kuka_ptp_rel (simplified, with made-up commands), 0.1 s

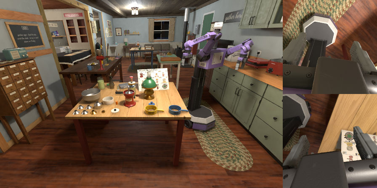R joints 150 -6 -96 121 54 -84 -83, 121 -559 386, 0 0 -100, 0 -100 0, 94. L joints 123 3 72 81 95 98 -140, 450 -71 335, 0 0 -100, 0 -100 0, 94. Torso joints 764. Base. Camera 1219 -1717 730, -80 41 -43, 47 88 -2

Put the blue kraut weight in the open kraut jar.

R: PTP_REL {A1 0.54, A2 -0.09, A3 -0.91, A4 0.42, A5 -0.37, A6 0.04, A7 -0.84}
L: PTP_REL {A1 0.60, A2 0.77, A3 0.44, A4 1.73, A5 -0.03, A6 -0.32, A7 1.15}
SET_base({forward 27.3, left -0.4, turn_left -1.94})
